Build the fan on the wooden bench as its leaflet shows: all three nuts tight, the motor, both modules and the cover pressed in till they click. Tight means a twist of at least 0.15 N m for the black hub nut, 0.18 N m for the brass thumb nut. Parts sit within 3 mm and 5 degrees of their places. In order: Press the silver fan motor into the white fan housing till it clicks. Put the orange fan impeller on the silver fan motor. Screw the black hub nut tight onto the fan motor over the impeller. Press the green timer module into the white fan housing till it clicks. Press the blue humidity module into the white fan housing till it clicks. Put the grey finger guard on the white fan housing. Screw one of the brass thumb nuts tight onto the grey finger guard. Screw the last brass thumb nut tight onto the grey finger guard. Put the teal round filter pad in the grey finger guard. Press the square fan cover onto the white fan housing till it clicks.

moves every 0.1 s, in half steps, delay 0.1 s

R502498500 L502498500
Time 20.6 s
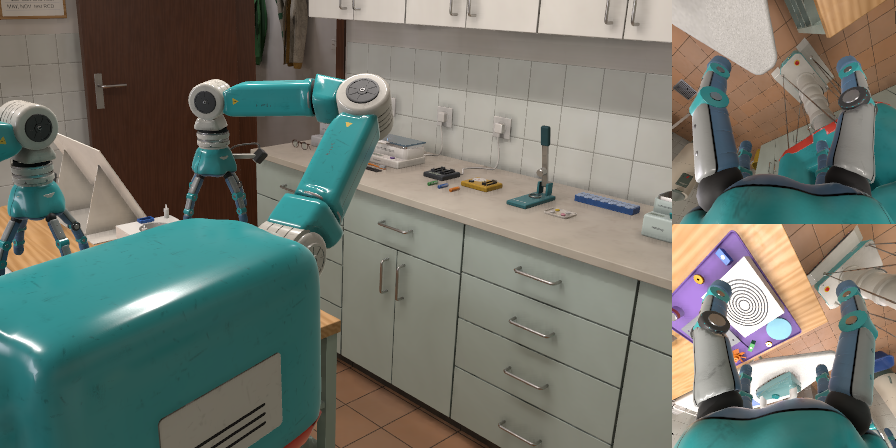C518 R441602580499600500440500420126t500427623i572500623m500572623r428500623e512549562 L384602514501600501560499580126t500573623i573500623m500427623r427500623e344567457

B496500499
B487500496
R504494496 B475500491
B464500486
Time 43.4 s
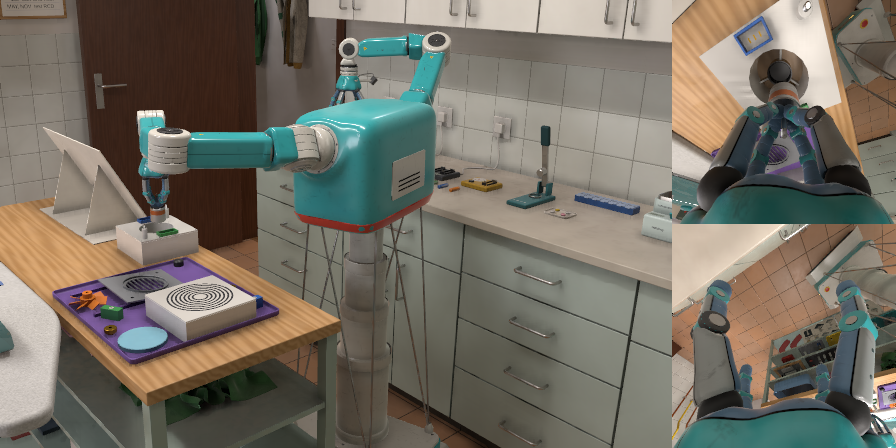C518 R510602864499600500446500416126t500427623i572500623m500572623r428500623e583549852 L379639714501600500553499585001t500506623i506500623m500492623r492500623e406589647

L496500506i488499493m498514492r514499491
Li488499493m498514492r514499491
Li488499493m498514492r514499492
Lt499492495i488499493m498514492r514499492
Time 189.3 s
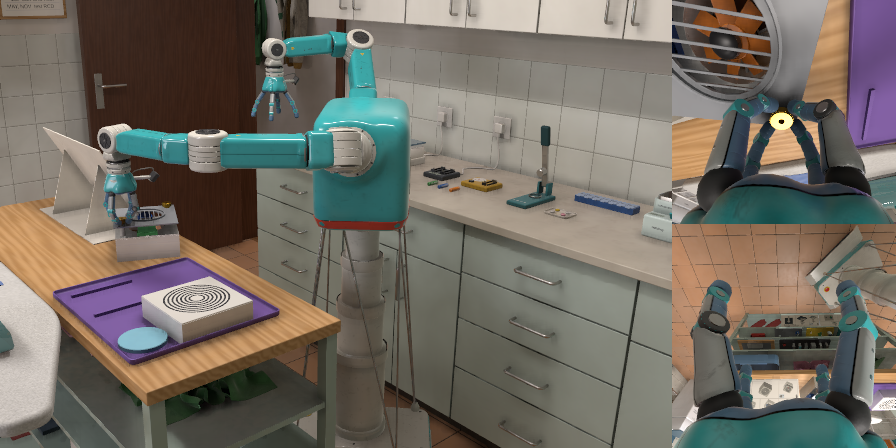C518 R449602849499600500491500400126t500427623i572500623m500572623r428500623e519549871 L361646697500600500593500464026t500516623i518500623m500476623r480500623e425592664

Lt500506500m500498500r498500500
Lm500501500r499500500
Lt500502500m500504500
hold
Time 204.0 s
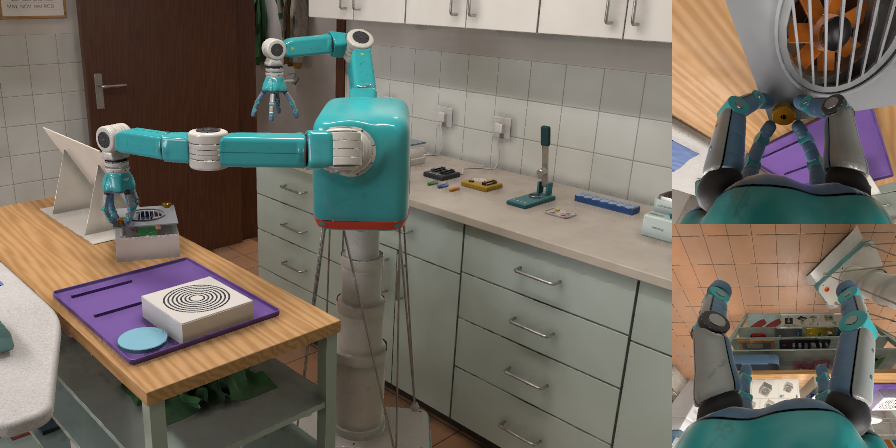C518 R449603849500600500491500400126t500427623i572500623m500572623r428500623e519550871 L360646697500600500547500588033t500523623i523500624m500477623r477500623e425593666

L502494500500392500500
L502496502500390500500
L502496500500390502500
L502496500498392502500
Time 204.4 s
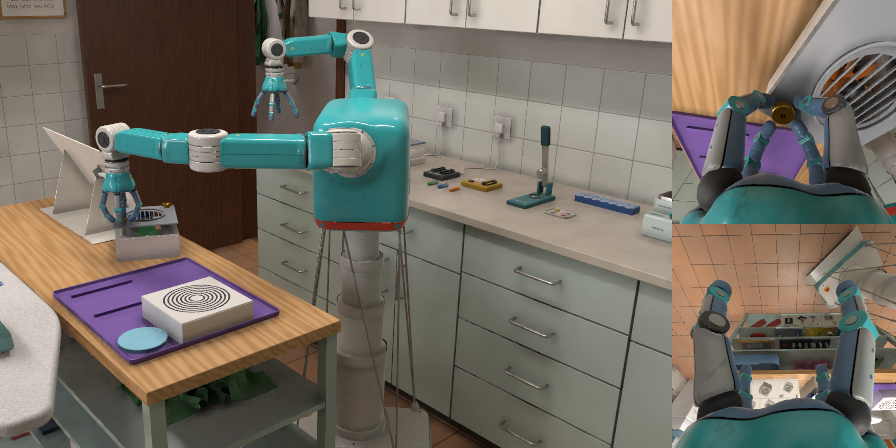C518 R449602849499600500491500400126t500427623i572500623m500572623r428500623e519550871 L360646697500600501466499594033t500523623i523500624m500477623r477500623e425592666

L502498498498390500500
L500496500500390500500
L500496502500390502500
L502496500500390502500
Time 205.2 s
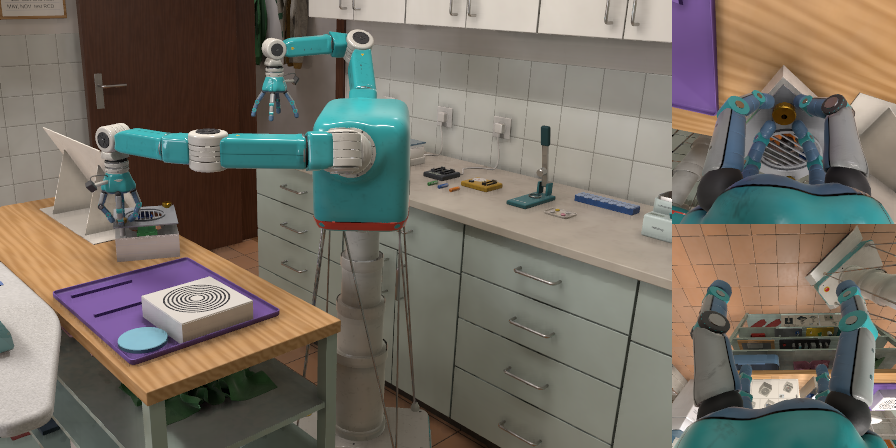C518 R449602849499600500491500400126t500427623i572500623m500572623r428500623e519550871 L359646697500600501405500467033t500523623i523500624m500477623r477500623e425592666

L502496500500390500500
L502496500500390500500
L502496500498392500500
L502496500498392500500
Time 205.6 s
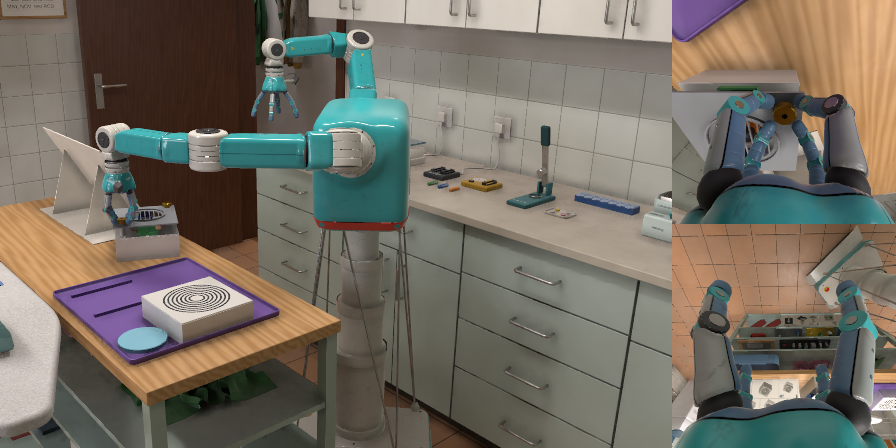C518 R449602849499600500491500400126t500427623i572500623m500572623r428500623e519550871 L360646697500600501471501404033t500523623i523500624m500477623r477500623e425592666

L502496500500390502500i498500500r501500500
L502496498500390502500t500495500i494500500m500504500r505500500
L502496498500390500500
L500496500500420500500t500495500i494500499m500504500r505500500
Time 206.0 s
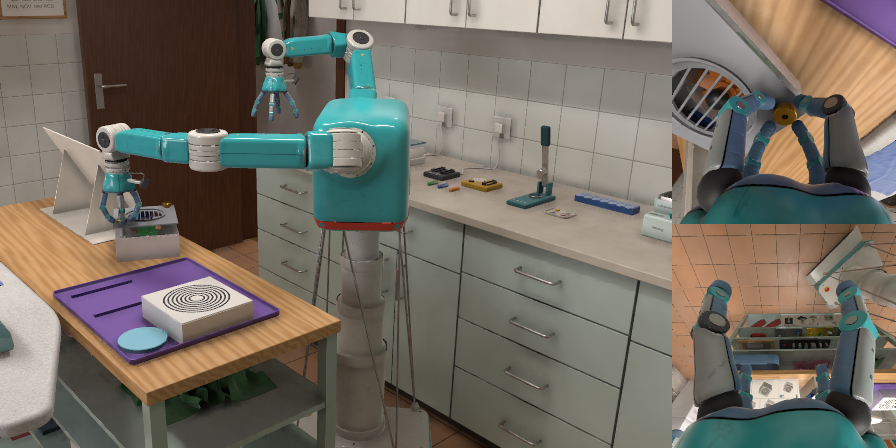C518 R449602849499600500491500400126t500427623i572500623m500572623r428500623e519550871 L360646697500600501551501414029t500521623i520500624m500479623r480500623e425592666

L502496502500466500500t500495500i494500499m500505500r506500499
L502496500500520500500t500497500i499500499r501500499
L502496500500572500500t500499500i498500499m500501500r502500499
L502498500500602500500t500495497i491500496m500508496r509500496
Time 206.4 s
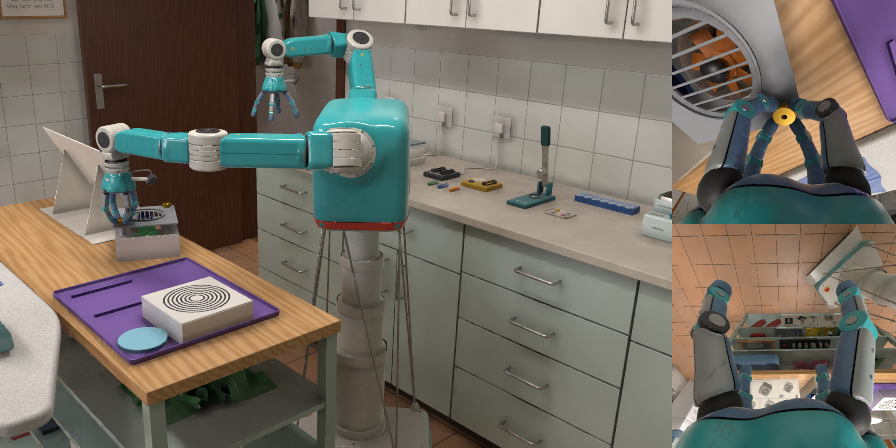C518 R449602849499600500491500400126t500427623i572500623m500572623r428500623e519550871 L359646697500600501566501425023t500518624i518500624m500482624r482500624e425592666

L502498500500610500500t500490495i484500493m500514493r516500493
L502498500500610500500t500487493i481500490m500518490r520500490
L502498500500610500500m500517491
L502496500500608500500
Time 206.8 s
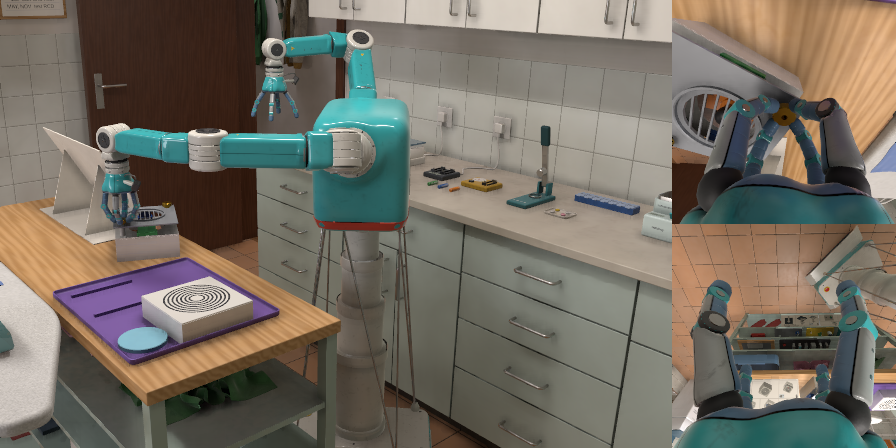C518 R449602849499600500491500400126t500427623i572500623m500572623r428500623e519550871 L360646697500600500481500402020t500517623i516500623m500483622r483500623e425592666

L502496500500608498500
L502496502500610498500
L502496502502610500500
L502496502502610500500
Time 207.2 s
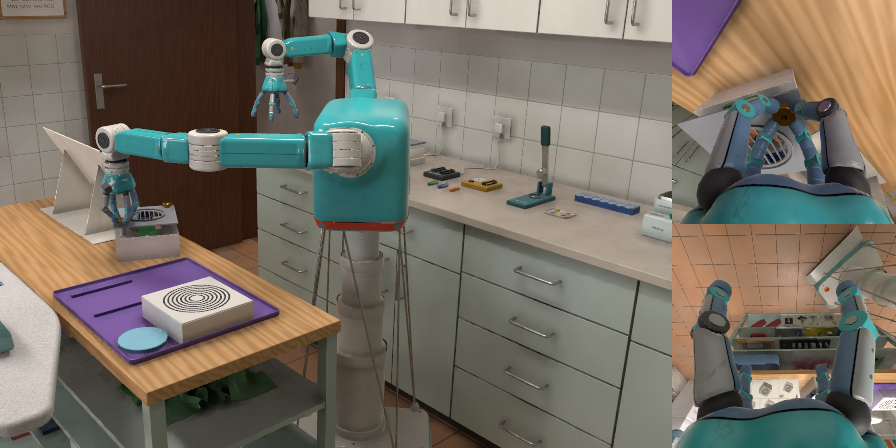C518 R449602849499600500491500400126t500427623i572500623m500572623r428500623e519550871 L359646697500600500421500439020t500517623i516500623m500483622r483500623e425592666

L502496500500610500500t500490495i484500492m500514493r516500492
L502496500500610500500t500491496i486500493m500512494r514500493
L502496500500610500500t500490495i484500492m500514493r516500492
L502496500500608498500t500491496i486500493m500512494r514500493
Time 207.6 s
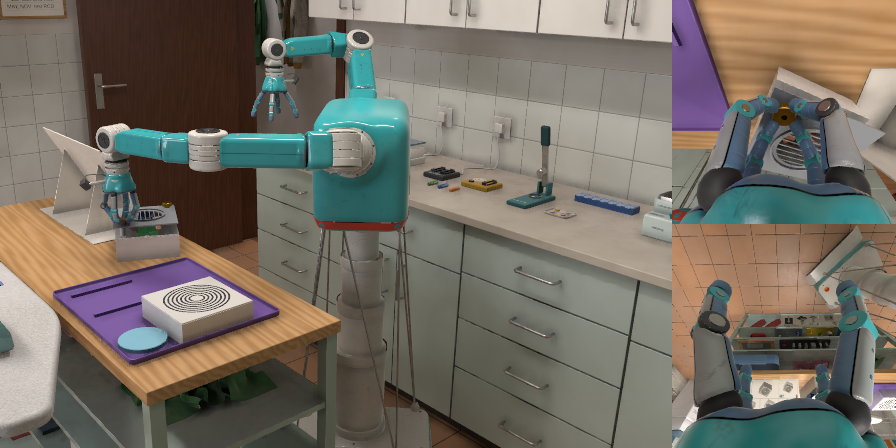C518 R449602849499600500491500400126t500427623i572500623m500572623r428500623e519550871 L359646697500600500404500529020t500517623i516500623m500483622r483500623e425592666

L502496500500608498500t500492496i487500494m500511495r513500494
L502496500502610500500
L504498500502610500500
L504498500500610500500
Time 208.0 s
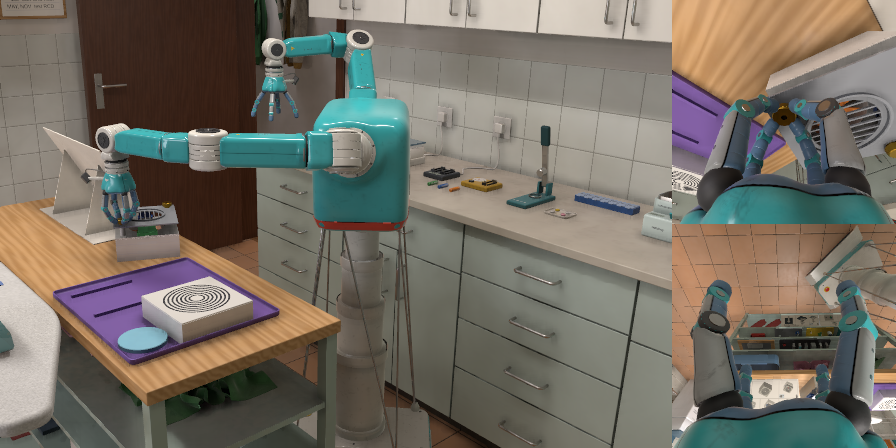C518 R449602849499600500491500400126t500427623i572500623m500572623r428500623e519550871 L359646697500600501457499590021t500517623i516500623m500483623r483500623e425592666

L502496500500610500500t500491496i486500493m500513494r514500493
L502496500500608498500t500490495i484500492m500514493r516500492
L502498500500608498500t500491496i486500493m500513494r514500493
L502498500502610500500i487500494m500512495r513500494
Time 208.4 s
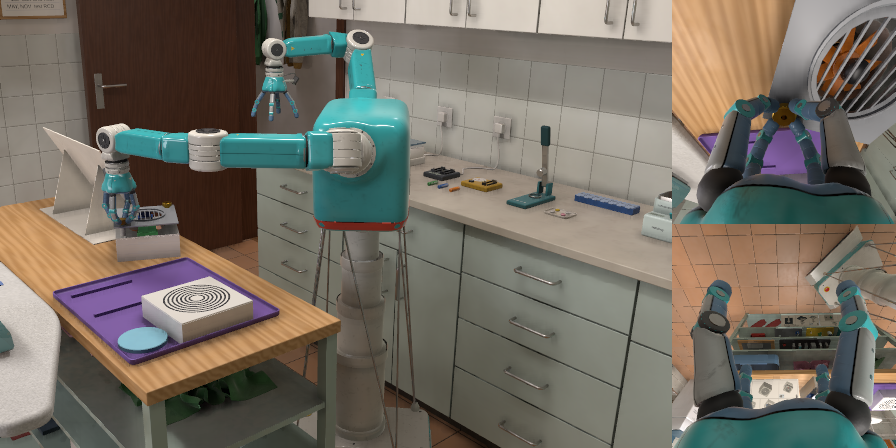C518 R449602849499600500491500400126t500427623i572500623m500572623r428500623e519550871 L359646697500600500537500593020t500517623i516500623m500483623r483500623e425592666

L502496500502610500500t500492496
L502496500500610500500m500512494
L502498500500610500500
L502498500500610500500t500496499i494500498m500506498r506500498
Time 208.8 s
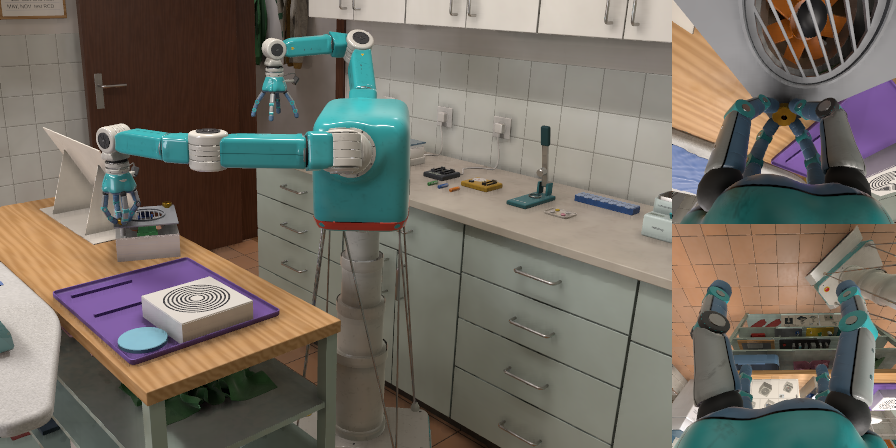C518 R449602849499600500491500400126t500427623i572500623m500572623r428500623e519550871 L360646697500600501594500534020t500517623i516500623m500483623r483500623e425592665

L502496500500608498500t500501500i501500500m500499500r501500500
L500498498500580498500t500502500i502500500m500498500r499500500
L500498500500536500500t500503500i503500500m500497500r497500500
Lt500503500i503500500m500496500r496500500
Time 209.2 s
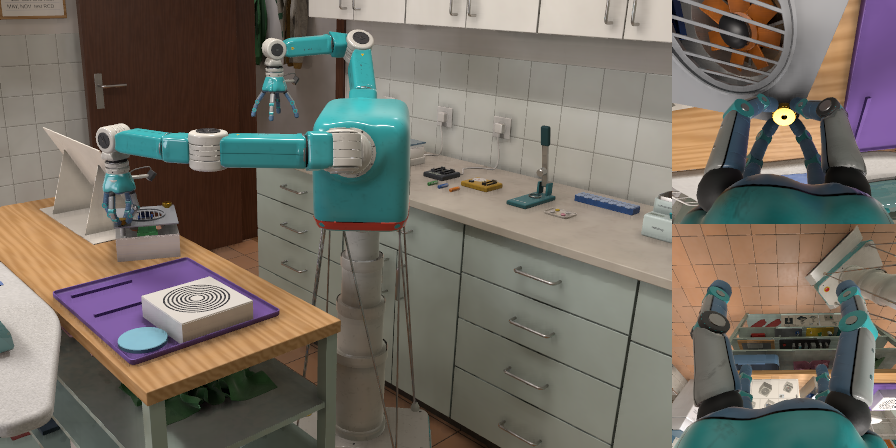C518 R449602849499600500491500400126t500427623i572500623m500572623r428500623e519550871 L359646697500600500595500469025t500519623i519500623m500481623r481500624e425592666

Lt500503500i503500500
Li503500500r497500500
hold
Lt500501500i502500500m500499500
L502496500500498500500
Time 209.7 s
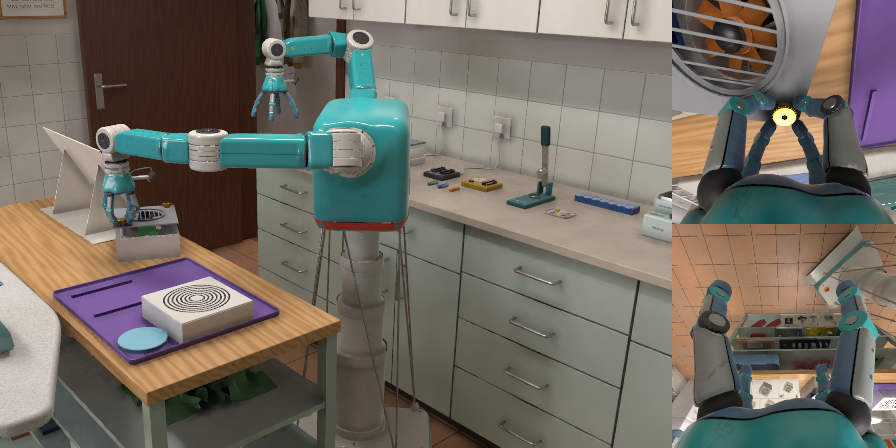C518 R449602849499600500491500400126t500427623i572500623m500572623r428500623e519550871 L359646697500600500595500468031t500522623i522500623m500478623r477500624e425592666

L502496500500464500500
L502496500500420500500
L502494500500398500500
L502494500500392502500
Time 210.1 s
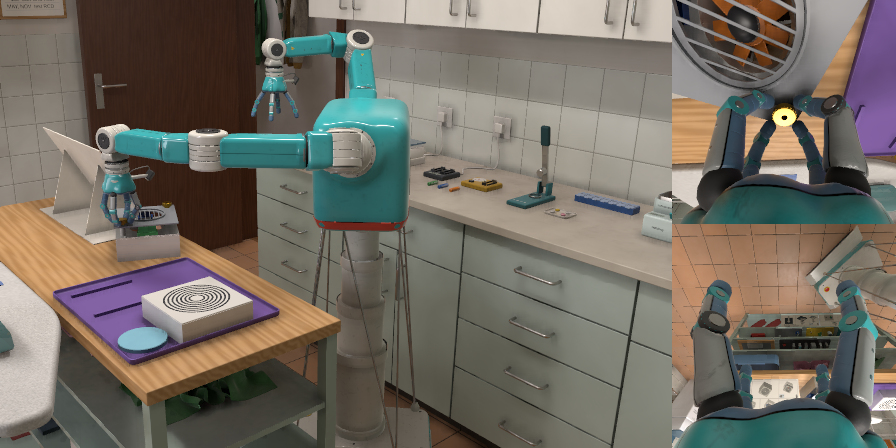C518 R449602849499600500491500400126t500427623i572500623m500572623r428500623e519550871 L360646697500600501600500507033t500523623i523500623m500477623r477500624e425592666

L502496498498392502500
L502496498498392500500
L502494500500392500500
L502494502500392502500
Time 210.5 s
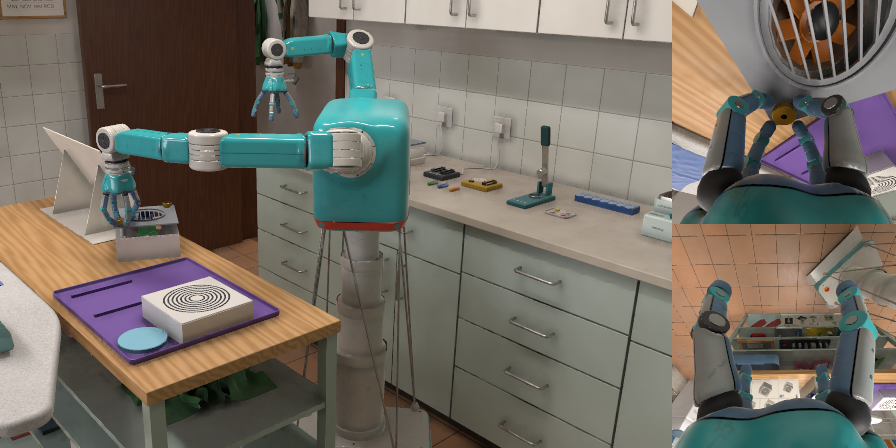C518 R449602849499600500491500400126t500427623i572500623m500572623r428500623e519550871 L360646697500600500562500578033t500523623i523500623m500477623r477500624e425592666

L502496500500392502500
L502496500500392500500
L502496500500392500500e498508502
L502496500498392502500
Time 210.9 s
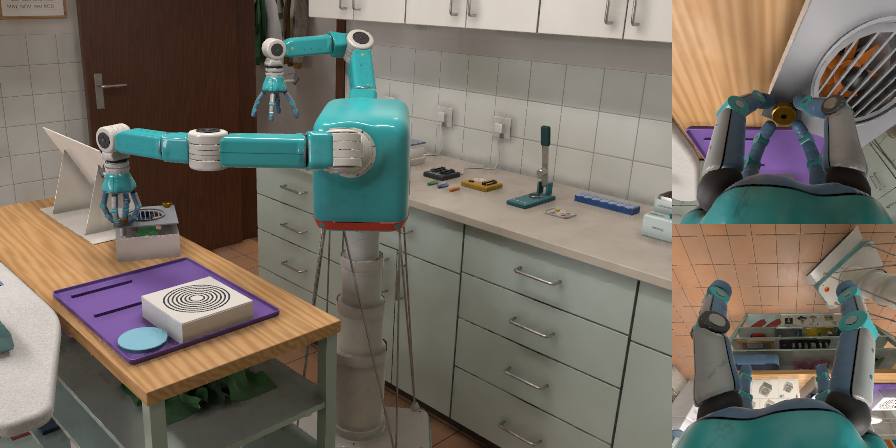C518 R449602849499600500491500400126t500427623i572500623m500572623r428500623e519549871 L360646697500600501485499599033t500523623i523500623m500477623r477500624e425592666

L502498500498394502500
L502496498500392500500
L502496500500392500500
L502496500500392500500
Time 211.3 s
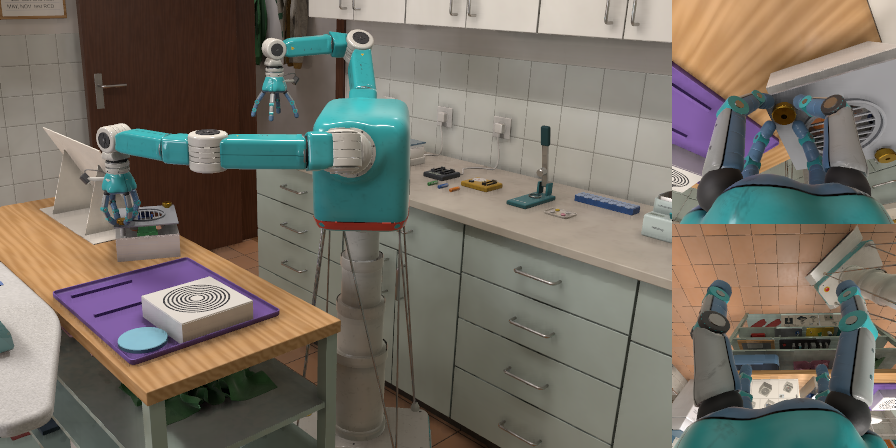C518 R449602849499600500491500400126t500427623i572500623m500572623r428500623e519549871 L360646697500600501417500556033t500523623i523500623m500477623r477500624e425593666

L502496500498392500500
L502496500498392500500
L502496500500394502500
L502496500500392502500
